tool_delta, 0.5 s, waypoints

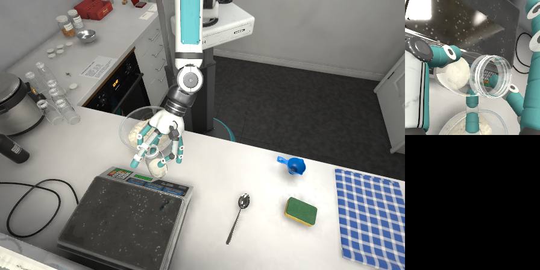R -157 538 316, -45 70 -56, -71 9 69, 52, tips 0 -35 146, 89 -29 145, 17 25 145, -22 30 147, -89 -29 145. Camera 767, -1 81 59, 100 2 0

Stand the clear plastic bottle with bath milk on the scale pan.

R587480596504500496485t500508497i500500500m498496498r506490496l500500500
